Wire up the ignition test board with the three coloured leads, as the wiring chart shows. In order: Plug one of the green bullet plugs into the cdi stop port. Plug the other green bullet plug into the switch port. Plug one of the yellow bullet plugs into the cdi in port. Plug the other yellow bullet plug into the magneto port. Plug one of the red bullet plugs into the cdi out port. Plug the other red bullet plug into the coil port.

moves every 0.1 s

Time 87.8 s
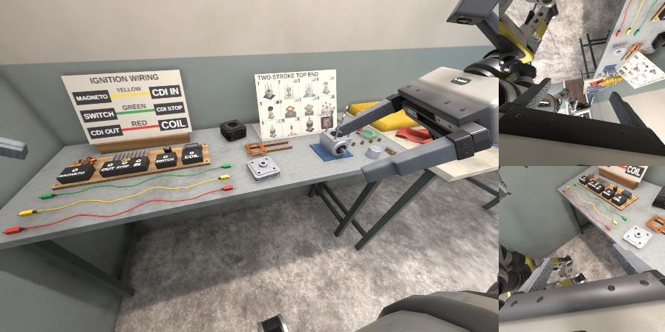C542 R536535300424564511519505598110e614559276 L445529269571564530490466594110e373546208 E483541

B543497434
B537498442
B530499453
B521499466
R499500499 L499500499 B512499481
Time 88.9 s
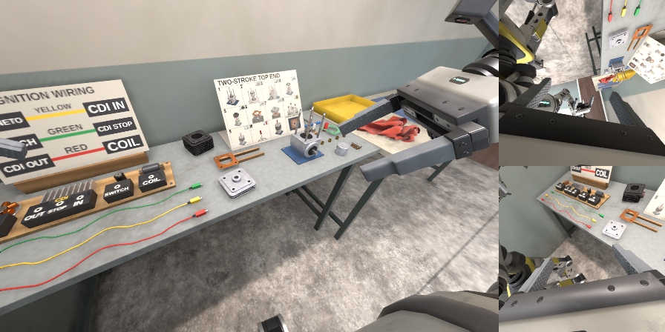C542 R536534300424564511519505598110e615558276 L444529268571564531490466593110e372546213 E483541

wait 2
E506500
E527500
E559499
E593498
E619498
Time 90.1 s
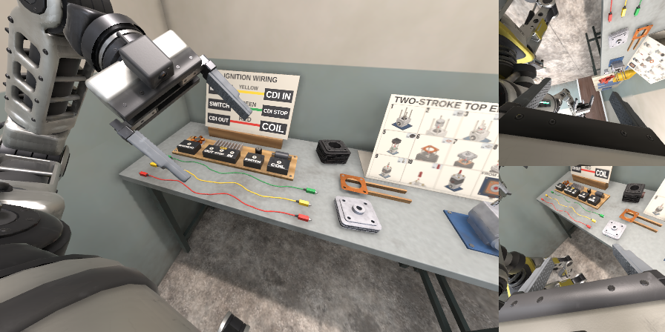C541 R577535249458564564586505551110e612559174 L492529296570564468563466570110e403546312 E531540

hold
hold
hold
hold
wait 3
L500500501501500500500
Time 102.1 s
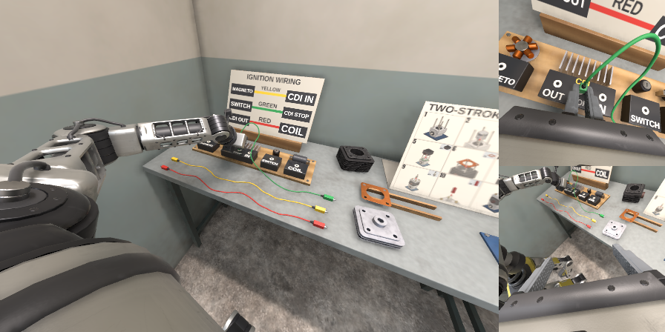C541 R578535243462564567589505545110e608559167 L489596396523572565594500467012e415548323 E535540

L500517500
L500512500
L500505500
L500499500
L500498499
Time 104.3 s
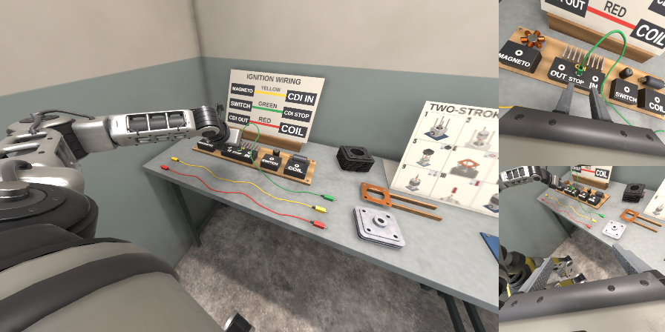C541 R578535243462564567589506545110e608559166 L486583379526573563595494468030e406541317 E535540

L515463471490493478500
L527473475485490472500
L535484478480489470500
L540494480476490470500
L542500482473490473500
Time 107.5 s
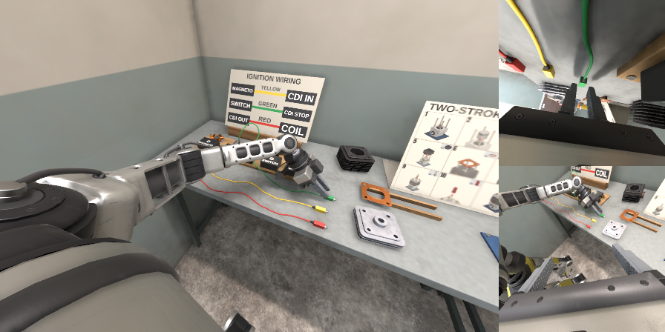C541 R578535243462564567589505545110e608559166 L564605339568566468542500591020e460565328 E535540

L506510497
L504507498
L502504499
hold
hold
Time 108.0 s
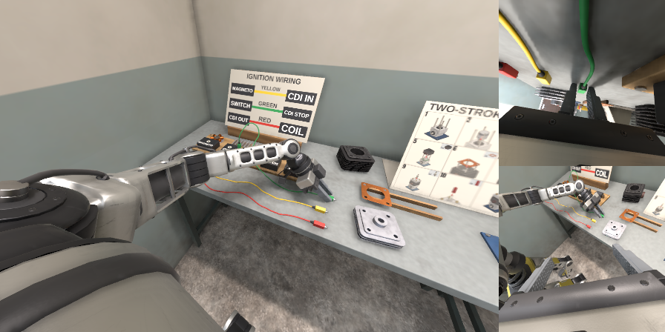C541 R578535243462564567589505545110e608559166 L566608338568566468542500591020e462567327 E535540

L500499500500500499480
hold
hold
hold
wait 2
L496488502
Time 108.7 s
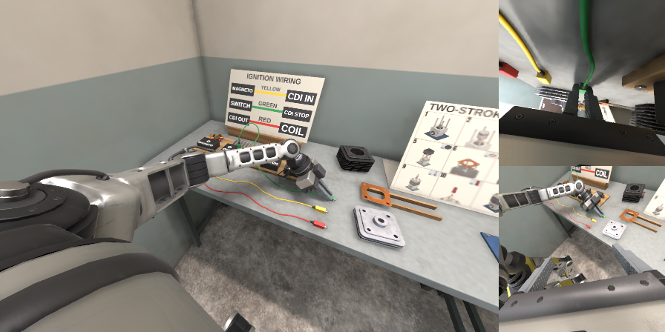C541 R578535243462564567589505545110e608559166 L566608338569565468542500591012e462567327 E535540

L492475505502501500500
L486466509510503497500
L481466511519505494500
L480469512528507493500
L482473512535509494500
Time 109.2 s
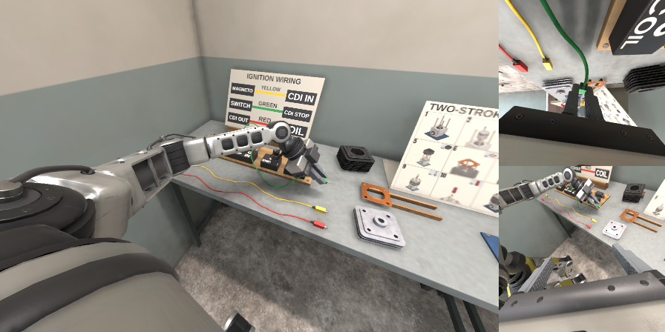C541 R578535243462564567589505545110e608559166 L557591343572568485548467581012e450560330 E535540

L482478512538511497500e473481504
L480482513538511501500
L479484516537511504500
L478487518537512508500
L477491519536512512500
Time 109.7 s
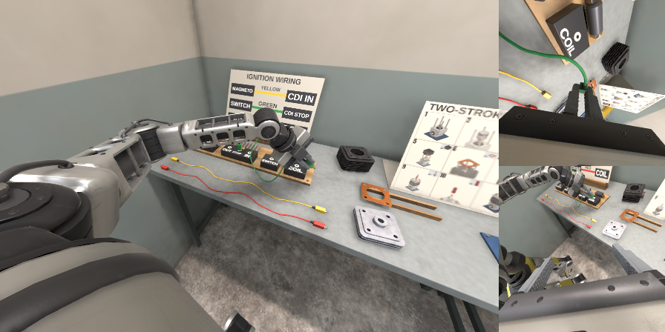C541 R578535243462564567589505545110e608559166 L547583350569570516562431536012e438552331 E535540

L476494520534512515500
L476496521532513518500
L476497521531513521500
L476498521528513524500e499484503
L475499522526513527500
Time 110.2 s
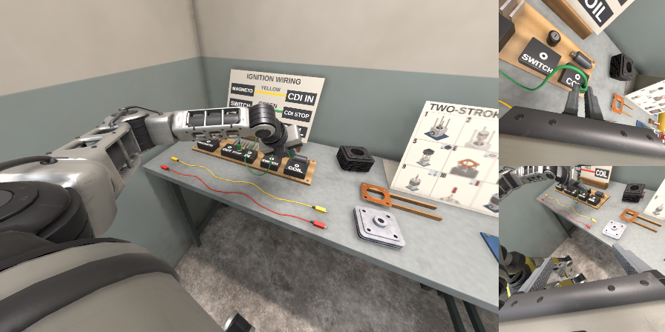C541 R578535243462564567589505545110e608559166 L533580363548574547587458475012e434544332 E535540

L474500525522514529500
L474503526518513528500
L476511527512509520500
L481519526506505511500
L489522520502502505500
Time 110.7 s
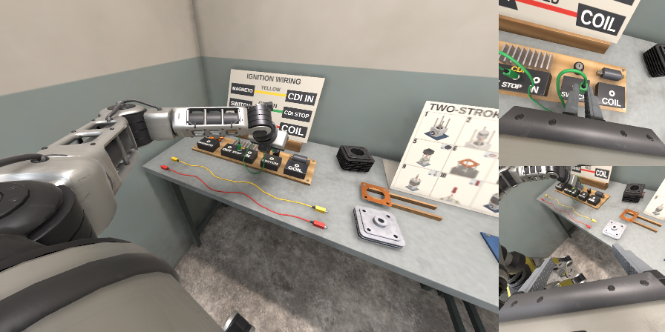C541 R578535243462564567589505545110e608559166 L522585375531576558589499455012e434541332 E535540

L497521513
L501514506
L502508503
L501503501
hold
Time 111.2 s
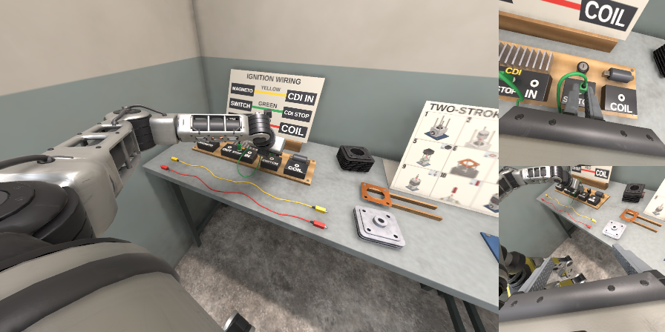C541 R578535243462564567589505545110e608559166 L521592379530576558589500454012e435544332 E535540

hold
hold
hold
hold
hold
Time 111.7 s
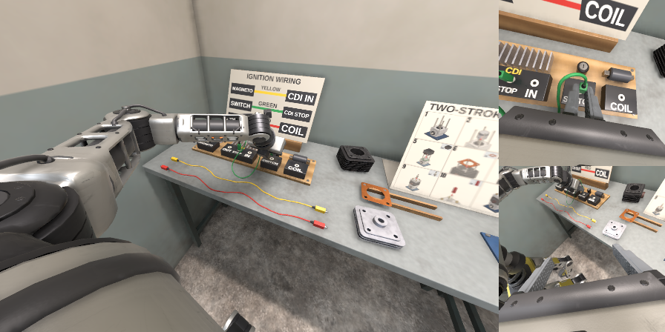C541 R578535243462564567589505545110e608559166 L521592379530576558589500454012e434544332 E535540

hold
hold
hold
hold
hold
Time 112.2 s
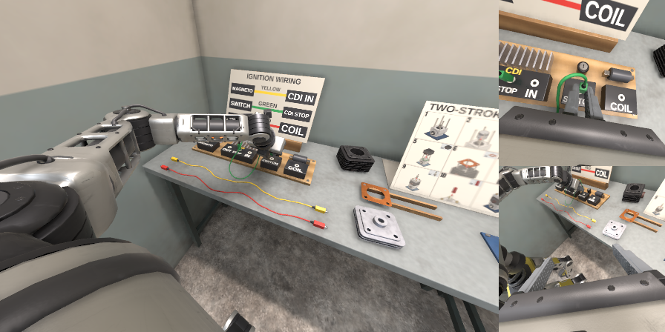C541 R578535243462564567589505545110e608559166 L521592379530576558589500454012e434544332 E535540

hold
hold
L500503500
L500506501500500499500
L500508501
L500508501e500500500
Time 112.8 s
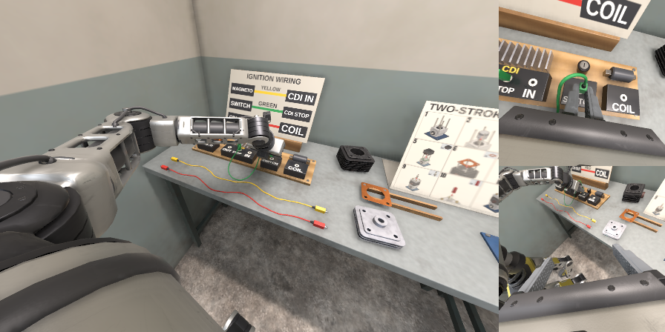C541 R578535243462564567589505545110e608559166 L521594379530576558589499454012e434545332 E535540

L500509500e501501500
L500511500e502503500
L500515498
L500517498499500501500
L500517498
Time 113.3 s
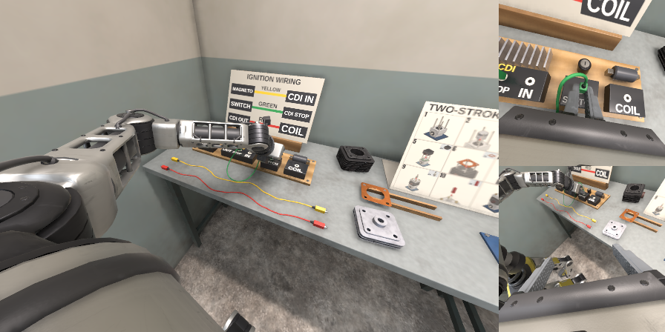C541 R578535243462564567589505545110e608559166 L521597380531574560589500455012e435546332 E535540

L500512499
L499505499
L499498499
L500497498
L500497498
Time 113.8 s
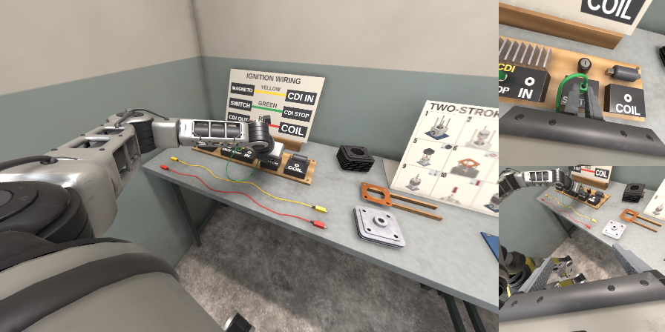C541 R578535243462564567589506545110e608559166 L521597380530575559589500455012e435545332 E535540

hold
hold
L500499499
hold
hold
hold
L500500500
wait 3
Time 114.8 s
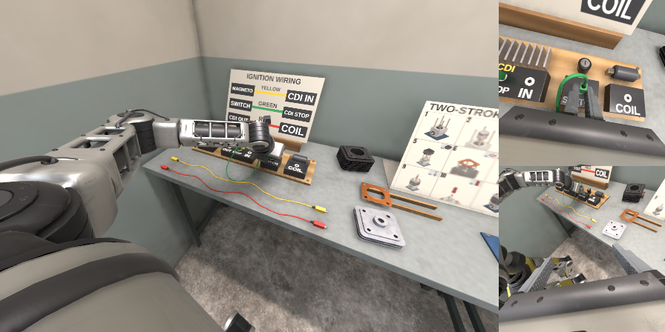C541 R578535243462564567589505545110e608559166 L521597380530575558589500454012e435545332 E535540

L500500500500500500518
hold
hold
hold
L499498497
L494492488
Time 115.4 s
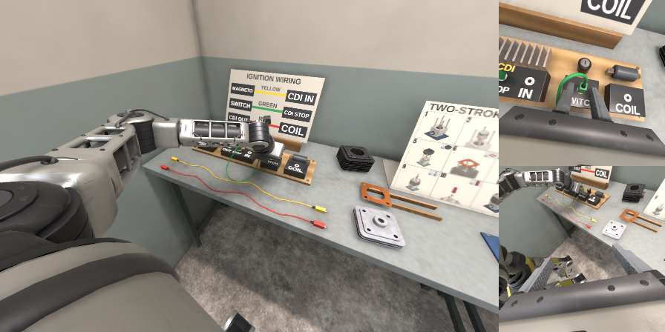C541 R578535243462564567589506545110e608559166 L521597379530575558589500454030e435545332 E535540

L489484478500500499500
L487476471498498496500
L488471468495496492500
L492469472489492483500
L497470477484488476500
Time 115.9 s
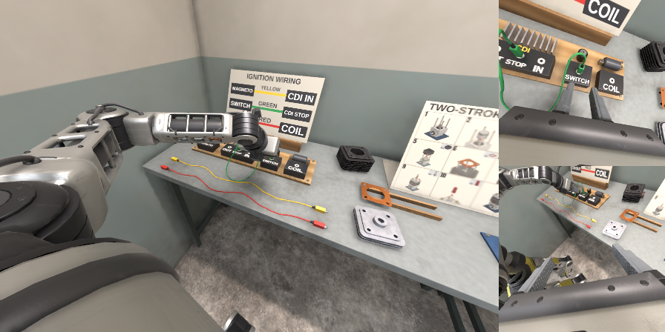C541 R578535243462564567589506545110e608559166 L515584365537575555591484461030e423541328 E535540

L503474479479486473500
L509478479475487473500e485493492
L516485478472487476500e494495497
L520492478470487479500
L524498478469487482500
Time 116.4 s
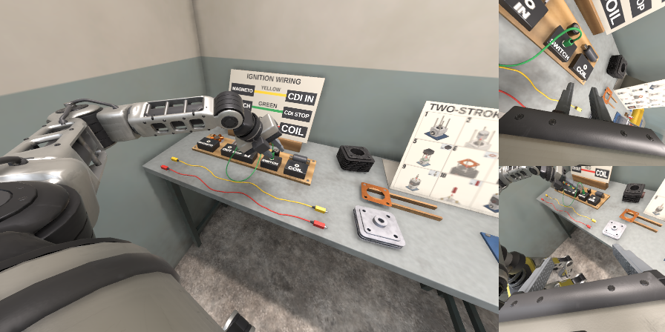C541 R578535243462564567589505545110e608559166 L521574353560573532577436504030e417539325 E535540

L524502479467487484500
L524506480465488488500
L523509481464488491500
L522512481464488495500
L519517481464489499500
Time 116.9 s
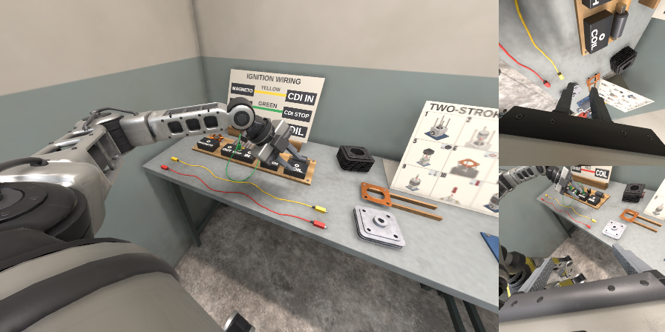C541 R578535243462564567589505545110e608559166 L533576344571571504557440557030e424545328 E535540

L517520483463490502500
L515524484464490505500e521512505
L514528484469491507500
L513532484476493507500
L510530486487496504500
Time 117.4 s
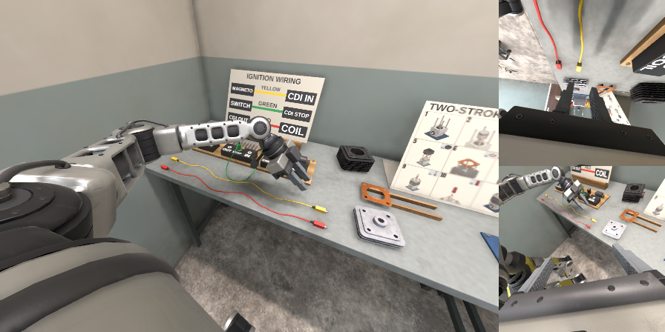C541 R578535243462564567589505545110e608559166 L542591334567568470544496590030e436553330 E535540

L508524489496499502500
L505516493
L503510496
L502504498
hold
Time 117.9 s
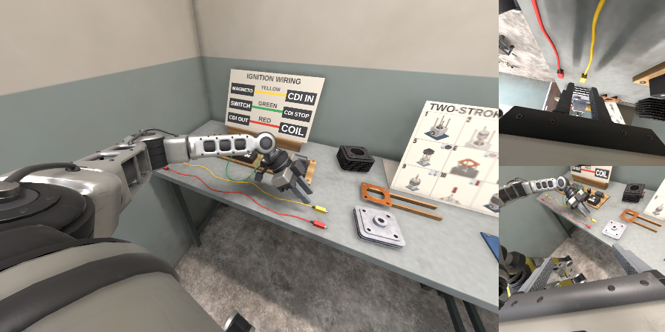C541 R578535243462564567589505545110e608559166 L545599330566568468543500590030e439556330 E535540

L500500500
hold
hold
L501501500500500500490
L507504498
L513509495
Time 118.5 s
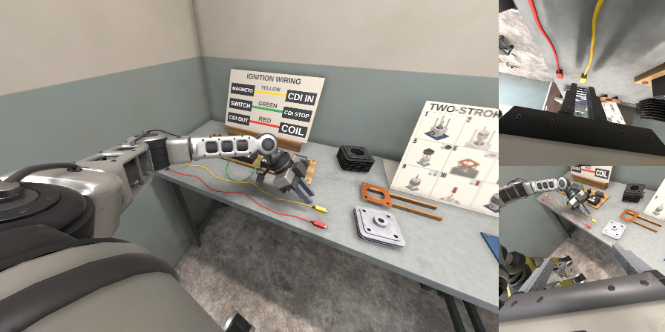C541 R578535243462564567589505545110e608559166 L547600329566568468543500590020e440557330 E535540

L517513493500499500500
L517514493500499499500
L514514495
L510512496
L506509498
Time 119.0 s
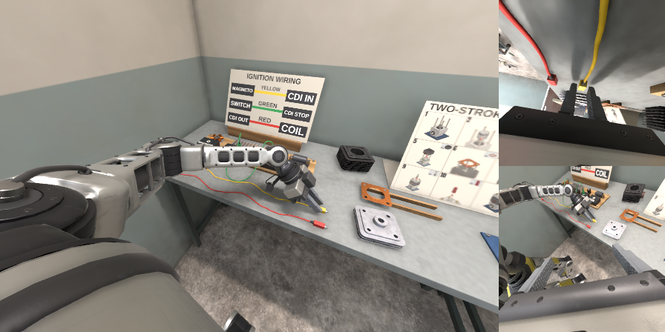C541 R578535243462564567589505545110e608559166 L554607327567567469542500591020e447561329 E535540

L504507498
hold
hold
L500500500500500500480
hold
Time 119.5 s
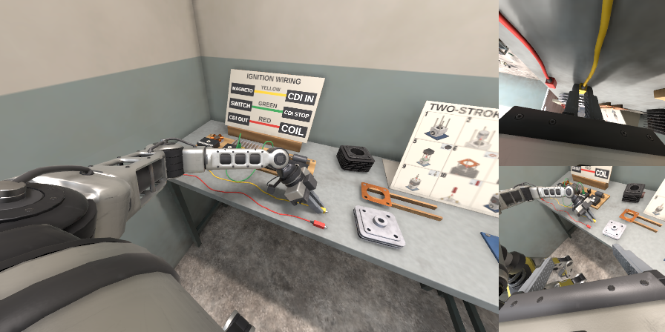C541 R578535243462564567589505545110e608559166 L555608326567567469542500591012e448562329 E535540

hold
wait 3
L496488503
L491475506501500500500
L483463512505501498500e480480505
L477458516511503496500e473475504
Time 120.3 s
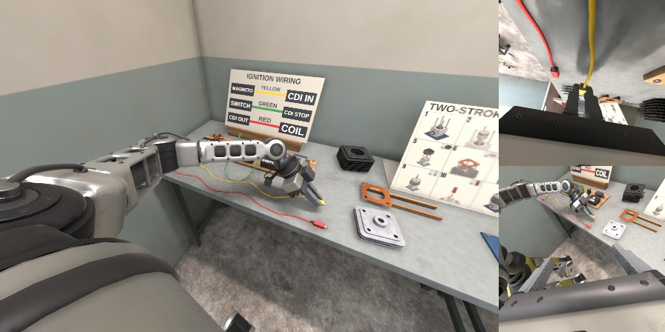C541 R578535243462564567589506545110e608559166 L551599329568568471543497590012e443557330 E535540

L474458517521505494500
L475463517530508493500
L475468519536509495500
L474472522538510498500
L473478525538510502500
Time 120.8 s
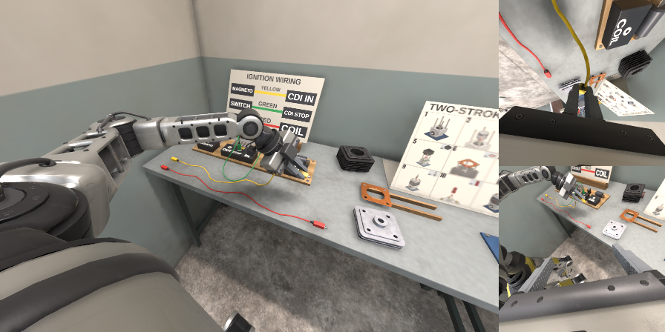C541 R578535243462564567589505545110e608559166 L538582338572570496551452572012e426546329 E535540

L472484528537510506500
L472489531537511510500
L472494533536511513500
L472497534533511517500
L472499535532511521500
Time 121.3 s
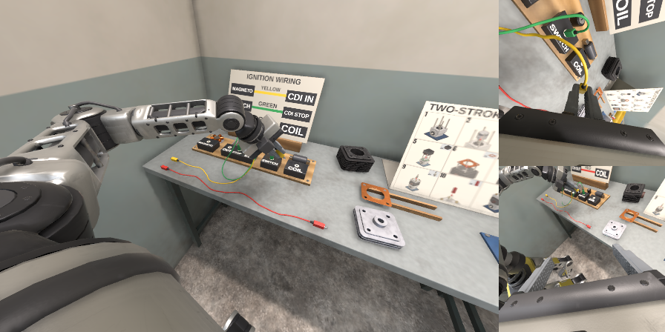C541 R578535243462564567589505545110e608559166 L522575356561572534573433510012e417540325 E535540

L472499535530511524500
L472499535527511526500e500491501
L471499536523511529500
L470500537520511530500
L472509538514509526500
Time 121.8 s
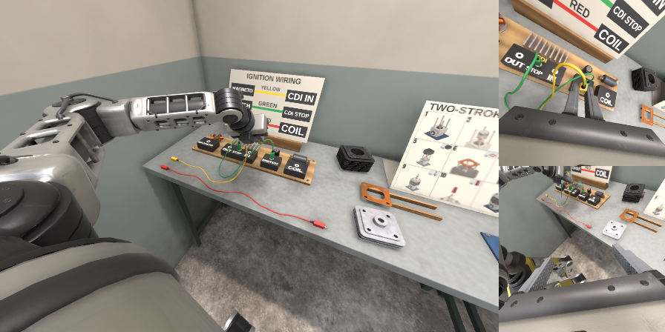C541 R578535243462564567589505545110e608559166 L506574375535573559593481469012e417536326 E535540

L475520537508506518500
L484529529504503509500
L492532520
L499527511
L501520506500500500500
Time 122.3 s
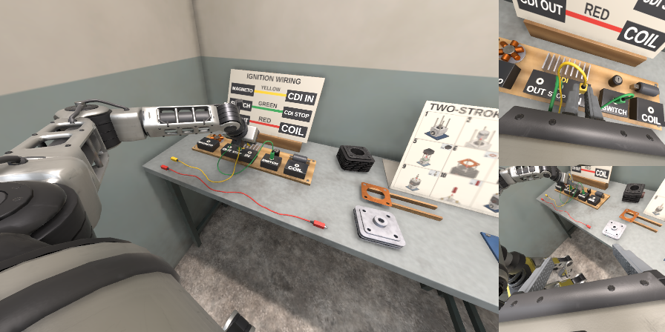C541 R578535243462564567589505545110e608559166 L499587389525574563593500463012e419540326 E535540

L502512502
L501507501
hold
hold
hold
hold
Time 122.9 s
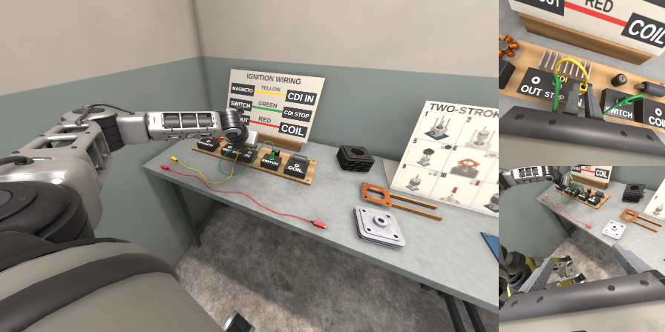C541 R578535243462564567589505545110e608559166 L499591390525574563593500463012e420541327 E535540

hold
L500502501
L500505502
L500508501
L499509500
L499510500
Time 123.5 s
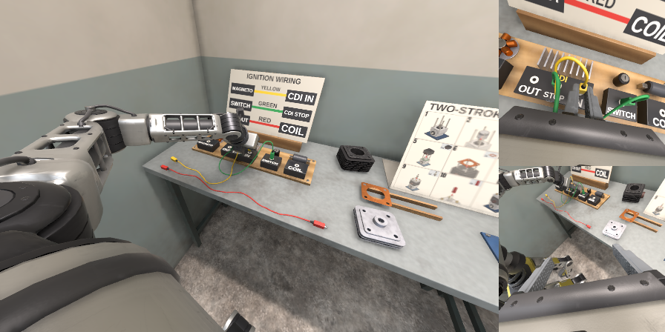C541 R578535243462564567589505545110e608559166 L499594390525574563593500463012e420542327 E535540

L500512500
L500515500
L500518500
L500517500
L500511500e502500501
